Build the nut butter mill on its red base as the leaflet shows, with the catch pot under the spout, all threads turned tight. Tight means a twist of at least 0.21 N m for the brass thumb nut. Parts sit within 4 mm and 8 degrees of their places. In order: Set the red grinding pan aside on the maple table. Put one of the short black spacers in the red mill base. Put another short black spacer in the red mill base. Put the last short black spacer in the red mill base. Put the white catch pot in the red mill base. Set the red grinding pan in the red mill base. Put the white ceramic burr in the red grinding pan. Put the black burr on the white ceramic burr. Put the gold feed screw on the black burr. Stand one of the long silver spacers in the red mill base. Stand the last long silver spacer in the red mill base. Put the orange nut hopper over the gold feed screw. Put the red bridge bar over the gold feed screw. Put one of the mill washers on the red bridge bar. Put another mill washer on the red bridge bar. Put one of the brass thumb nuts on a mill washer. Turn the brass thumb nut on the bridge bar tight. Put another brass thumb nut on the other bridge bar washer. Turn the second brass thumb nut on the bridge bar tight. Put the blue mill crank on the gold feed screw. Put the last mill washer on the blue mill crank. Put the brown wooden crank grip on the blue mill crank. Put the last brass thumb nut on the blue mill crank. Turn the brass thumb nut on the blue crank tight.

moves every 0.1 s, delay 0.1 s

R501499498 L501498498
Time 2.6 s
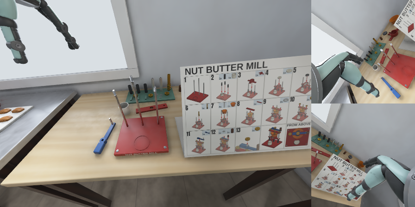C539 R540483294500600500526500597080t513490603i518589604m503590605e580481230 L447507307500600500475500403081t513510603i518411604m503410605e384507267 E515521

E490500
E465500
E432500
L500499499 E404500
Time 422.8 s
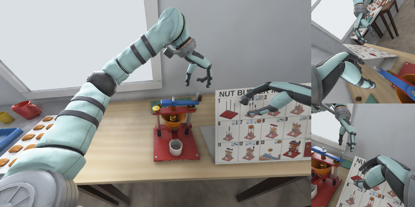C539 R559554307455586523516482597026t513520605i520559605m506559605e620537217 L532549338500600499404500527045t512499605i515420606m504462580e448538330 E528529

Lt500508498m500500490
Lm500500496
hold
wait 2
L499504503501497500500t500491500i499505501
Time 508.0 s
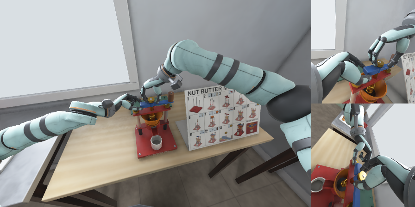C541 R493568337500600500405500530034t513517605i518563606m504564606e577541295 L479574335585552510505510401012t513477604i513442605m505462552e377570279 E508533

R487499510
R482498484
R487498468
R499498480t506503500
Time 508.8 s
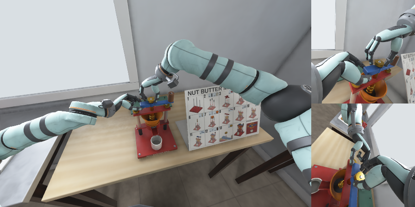C541 R491568337500600500405500530033t514516605i518562605m503562605e574541295 L479574335585552510505510401012t513477604i513443605m505462552e376570279 E508533

hold
Rt498501499
hold
Ri500497500m500497500
R502498499t499500500i500495500m500495500
R503497499i500495500m500495500
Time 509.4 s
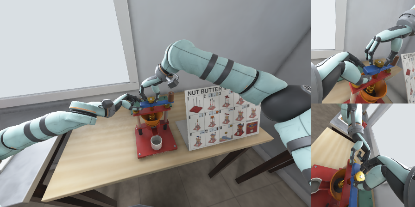C541 R491568337500600500405500530033t513516604i518562605m503562605e574541295 L479574335585552510505510401012t513477604i513442605m505462552e377570279 E508533

Ri500494500m500495500
Ri500494500m500495500
Ri500494500m500495500
Ri500500499m500495500 Lt499492498
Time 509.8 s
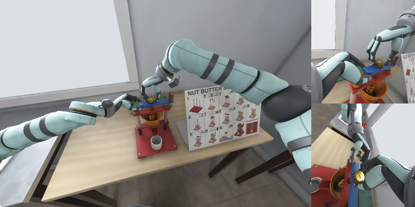C541 R491568337500600500405500530026t513516604i518555606m503554606e574541295 L480574335585552510505510401012t513477604i513442605m505462552e377570279 E508533

Rt500504500i500496499m500499500
R502499498500501500500t501518496i499487496m500495497
R502499499500509500500t503530490i499479492m500491495
R502498499500517500500t504533487i499476489m501488494
R502498499501521500500t504529489i498479491m501490496
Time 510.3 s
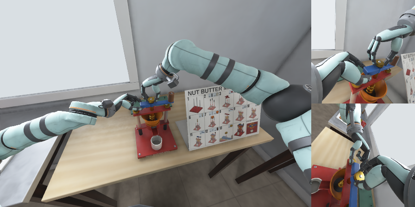C541 R491568337500600499408500539021t512519604i519553605m503553605e576539295 L480574335585552510505510401012t513477604i513442605m505462552e377570279 E508533

R502498499501522500500t504531488i498477490m501487495
R503498500500522500500t504532487i501476490
R504498501500520500500t503532487i502476489
R504498500500513500500m500486494
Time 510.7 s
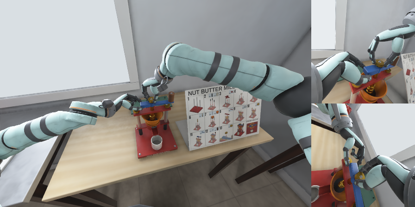C541 R491568337500600500422500563020t513520604i517552605m504553605e577534294 L480574335585552510505510401012t513477604i513442605m505462552e377570279 E508533

hold
hold
hold
R504498500501507500500
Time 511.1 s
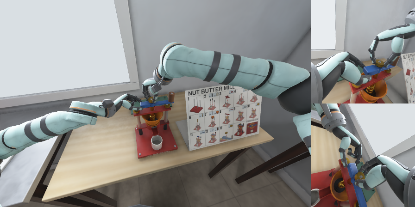C541 R491568337500600500429500571020t512520604i519552605m503553606e577532293 L480574335585552510505510401012t513477604i513442605m505462552e377570279 E508533

R504498500501514500500
R504498500500517499500
R505498501500516499500
R505498500500510500500
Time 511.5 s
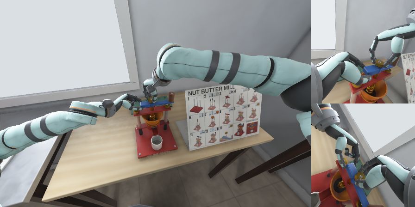C541 R491568337500600500442500581020t512520604i519552605m503554606e575529292 L480574335585552510505510401012t513477604i513442605m505462552e377570279 E508533

hold
hold
R505498500501507499500
R505498500501514499500
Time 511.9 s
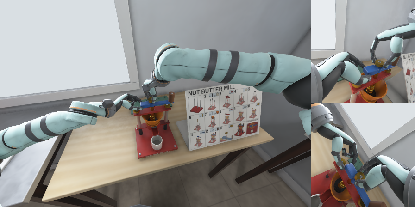C541 R491568337499600500449500586020t511520604i519552605m503553606e575527292 L480574335585552510505510401012t513477604i513442605m505462552e378570279 E508533

R505498500500517500500
R506498500500516500500
R506498499500510500500
hold
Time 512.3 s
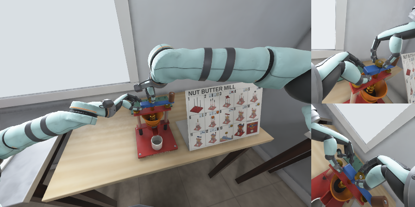C541 R492568337499600500470500595020t511520604i519552605m503554606e571522291 L480574335585552510505510401012t513477604i514442605m505462552e378570279 E508533

Rt506532487
R506498499500501499500
hold
R506498499500502499500
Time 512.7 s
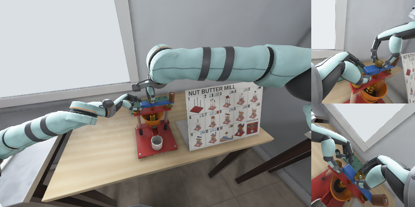C541 R492568337499600500471500596020t512520604i519552605m503554606e571521291 L480574335585552510505510401012t513477604i514442605m505462552e378570279 E508533

R506498499500508500500
R506498499500514500500
R506498499501516499500
R506498498501516499500
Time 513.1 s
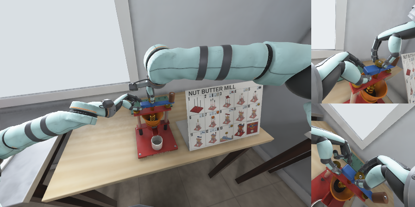C541 R492568337499600500481500598020t512520604i519552605m503553606e569519291 L480574335585552510505510401012t513477604i514442605m505462552e378570279 E508533

R506498498500510500500
R506498498500504500500
hold
hold
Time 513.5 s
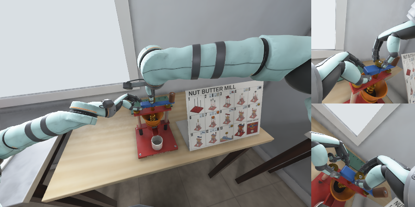C541 R492568337499600500495500600020t512520604i519552605m503554606e566516290 L480574334585552510505510401012t513477604i514442605m505462552e378570279 E508533

R506498498500508499500
R507498498500514499500
R506498497500517500500
R506498497500516500500t506532487
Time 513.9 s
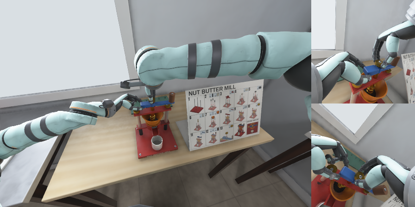C541 R492568337500600500508500600020t512520604i519552605m503553606e562513289 L480574334585552510505510401012t513477604i514442605m505462552e378570279 E508533

R507498497500510499500
hold
R506498497
hold
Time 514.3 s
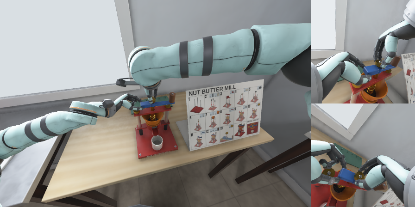C541 R493568337500600500519500598020t511520604i520552605m502553606e560512288 L480574334585552510505510401012t513477604i514442605m505462552e378570279 E508533

R506498497500502500500t508532487i497476489
R506498497500508500500
R506498496500514499500
R505498496500516499500
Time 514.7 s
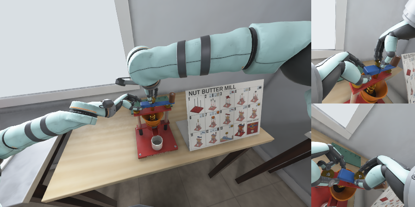C541 R493568337500600500529500596020t514520604i518553606m502552605e556510287 L480574334585552510505510401012t513477604i514442605m505462552e378570278 E508533

R504498496500516500500
R505498496500511500500
hold
hold
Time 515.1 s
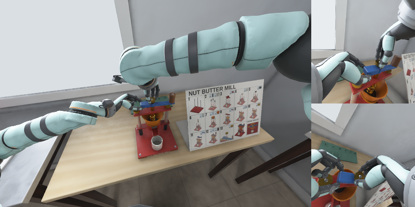C541 R493568337500600500542500591020t513520604i518553606m502552605e552508286 L480574334585552510505510401011t513476604i514442605m505462552e378570278 E508533

Rt504525492i498481492m501491496
Rt501509498i499493498m501497499 Lt501493498
Rt500499500i501500500m500501500
Rt500499500i501501500m500501500
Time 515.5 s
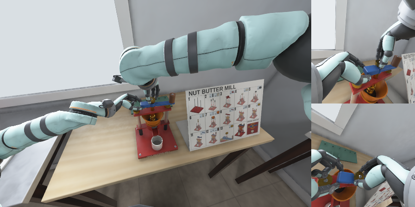C541 R493568337500600500543500590022t514518604i518555606m503552605e552508286 L480574334585552510505510401011t513476604i513442605m505462552e378570278 E508533

Rt499499500i500501500m500503500
Rt499498499i500501499m500503500
Rt499496499i500506499m500508500
Rt499494500i500510499m500510500
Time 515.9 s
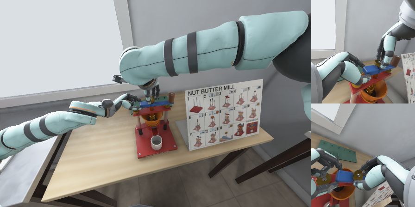C541 R493568337500600500543500590027t514516604i518557606m502555605e551508286 L480574335585552510505510401011t513476604i513441605m505462552e377570279 E508533

Rt499497501i499507500
Rt499500501i499503500m501504500
Rt500502500
Rt500502500i500499500
hold
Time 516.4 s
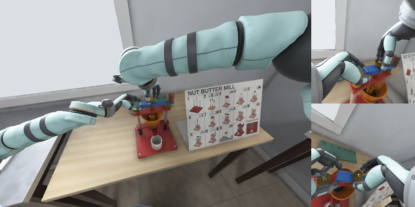C541 R493568337500600500543500590037t513514605i518564605m503564605e551508286 L480574335585552510505510401011t513476604i513441605m505462552e377570279 E508533

Rt500501500
hold
Lt501492498i501516496m500500501
L502498496t502484495i503523492
Lt503481494i504525491
L502498495
L502497494t502482494i502525490
Lm500500499
hold
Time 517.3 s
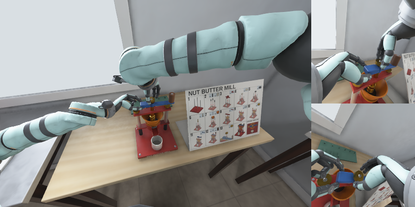C541 R493568337500600500543500590036t513515605i518564605m503564605e551508286 L480575334585552510506510401010t515475604i518442606m505462553e377570278 E508533

hold
hold
hold
L502498496
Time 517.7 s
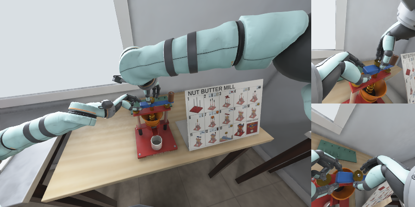C541 R493568337500600500543500590036t513515605i518564605m503564605e551508286 L480574334585552510505511401010t513475604i513442605m505462552e377570278 E508533

L502498495
hold
hold
R501498497500496500500
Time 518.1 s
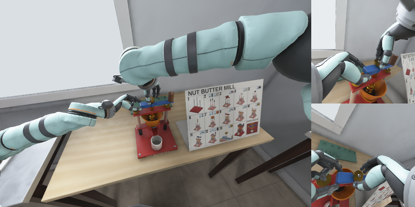C541 R493568337500600500543500590036t513515605i518564605m503564605e551508286 L480574333585552510506511401010t514475604i513442605m505462552e377570278 E508533

R501498497500492500500
R501498498500489500500
R500498498500486500500
R500498498500483500500
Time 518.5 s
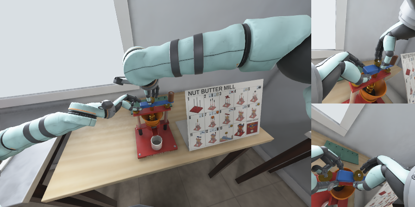C541 R493568337500600500531500595036t513515605i518564605m503564605e554509287 L480574333585552510506511401010t514475604i513442605m505462552e377570278 E508533

R501498498500482500500
R501498498500482501500
R501498497500482501500
R501498497501482500500
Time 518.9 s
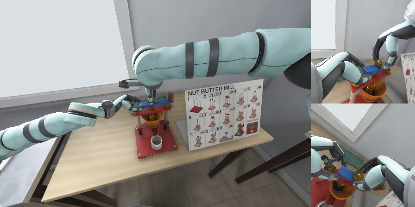C541 R492568337500600500504500600036t513515605i518564605m503564605e562513289 L480574333585552510506511401010t514475604i513442605m505462552e377570278 E508533

R501498498501482500500
R500499498500482500500
R501498498500482501500
R500498498500482501500
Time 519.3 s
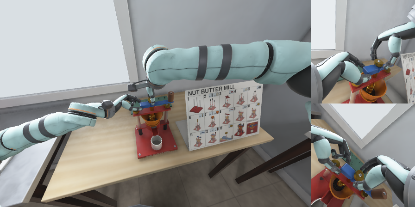C541 R492568337500600500476500597036t513515605i518564605m503564605e568519290 L480574333585552510506511401010t514475604i513442605m505462552e377570278 E508533

R501498498500482500500
R501498498500482500500
R500499498500482500500
R500499498500482500500
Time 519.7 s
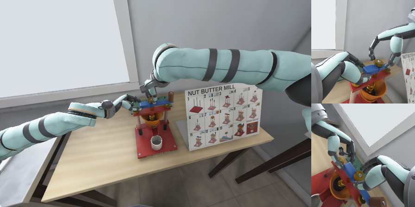C541 R492568337500600500451500587036t513515605i518564605m503564605e574525291 L480574333585552510506511401010t514475604i513442605m505462552e377570278 E508533

R501498498500482500500
R501498497500482501500
R501498497500482501500
R500498498500482500500
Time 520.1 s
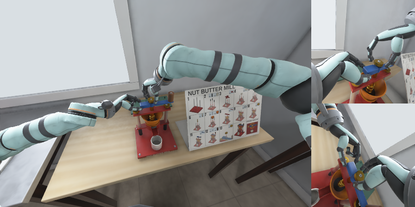C541 R492568337500600500429500570036t513515605i518564605m503564605e577531292 L480574333585552510506511401010t514475604i513442605m505462552e377570278 E508533

R500498498500482500500
R500498498500484500500 Lt501481494
R501498498500485500500
R501499497500488500500
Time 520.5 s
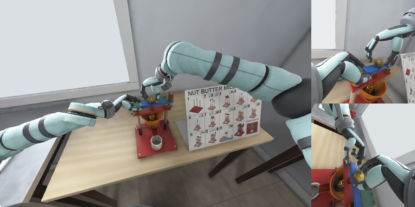C541 R491568337500600500412500547036t513515605i518564605m503564605e576537294 L480574333585552510506511401010t514475604i513442605m505462552e377570278 E508533

R501498497500492500500
R501498498500496500500
hold
hold
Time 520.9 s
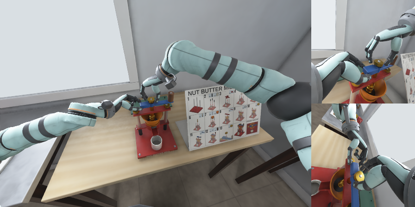C541 R491568337500600499408500540036t513515605i518564605m503564605e576539294 L480574333585552510505511401010t514475604i513442605m505462552e377570278 E508533

hold
hold
hold
R501498497 Lt500481493
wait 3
Rt500505500i500495500m500495500
R502498498
Rt500505500i500495500m500495500
R501498498t500504500i500495500m500495500
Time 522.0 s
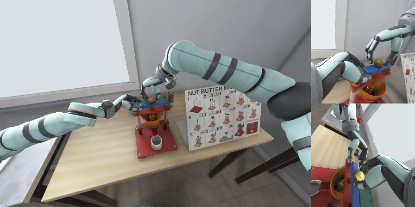C541 R491568337500600499409500541029t513518605i518560605m503560605e576539294 L480574333585552510506511401010t513475604i513442605m505462552e377570278 E508533

Rt500504500i500495500m500495500
Rt500499500i500497500m500495500
R501498498t500502500m500499500
Rt501515496i500491497m500496498
Rt502528490i499483494m500492496
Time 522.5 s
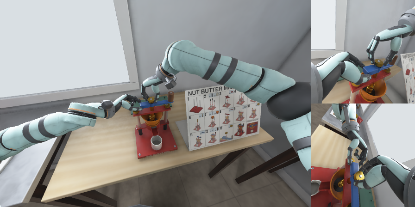C541 R491568337500600499409500540023t513520605i518556606m503556606e576539294 L480574333585552510505511401010t513475604i513442605m505462552e377570278 E508533

Rt504535485i499478491m501489495
Ri499478491
Ri499477491m501489496
hold
hold
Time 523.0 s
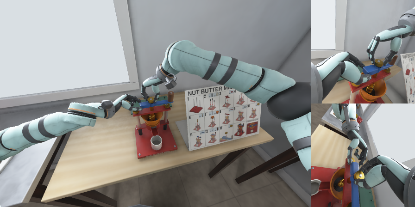C541 R491568337500600499409500541021t513522604i517556605m504554605e576539294 L480574333585552510505511401010t513475604i513442605m505462552e376570278 E508533

hold
R501498498501509500500
R501498498501518500500t503534485i503477491
R501498499500522500500
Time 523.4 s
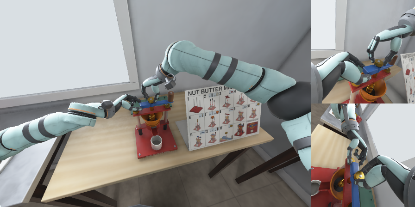C541 R491568337500600500411500545020t513521604i514555605m503554605e576538294 L480574333585552510506511401010t513475604i513442605m505462552e377570278 E508533

R502498499500522500500
R502498499500522500500
R502498499500520500500
R503497500501513500500t511534485
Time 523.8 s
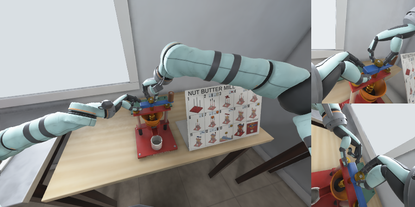C541 R491568337500600500430500571020t506522604i514555605m504554605e576531293 L480574334585552510506511401010t513475604i513442605m505462552e377570278 E508533

hold
Rt515534485
R503498499500501500500
hold
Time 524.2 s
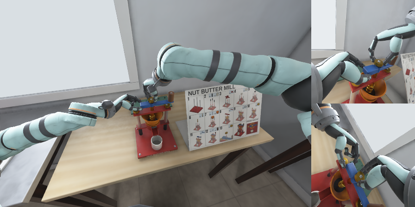C541 R491568337500600500438500578019t505522604i515554605m504554605e576529292 L480574334585552510506511401010t513475604i513442605m505462552e377570278 E508533

R503498499500502500500
R502498499500507500500t516534484
R502498499500514499500
R501497498500517499500
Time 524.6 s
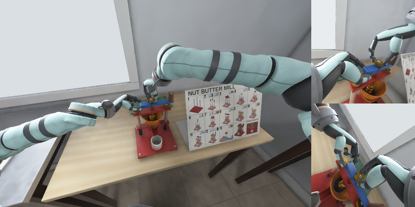C541 R491568337499600500441500581020t505522604i515554605m504554605e576528292 L480574334585552510505511401010t513475604i513442605m505462552e377570278 E508533

R501497498501516500500t517535484m499489495
R501498498501510500500
R501497497500504500500 Lt499482493
Rt519535483i502479491m501491496
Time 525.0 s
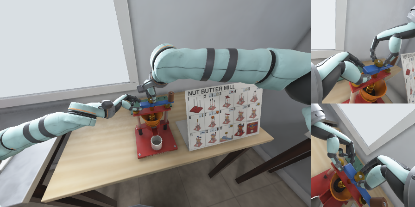C541 R491568337500600500458500591020t505522604i515554605m502553605e572523291 L480574333585552510505511401010t513475604i513442605m505462552e377570278 E508533

hold
hold
hold
R498498497500508500500
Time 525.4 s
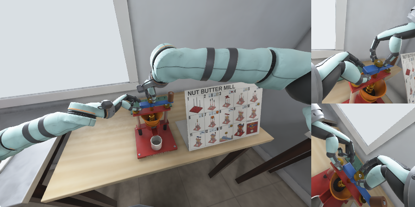C541 R491568337500600500458500591019t508522604i519554605m503554605e572523291 L479574333585552510505510401010t512475604i513442605m505462552e376570278 E508533

R497498497500514500500t518535483
R496497497500516500500
R496497497500516500500
R496498497500511500500
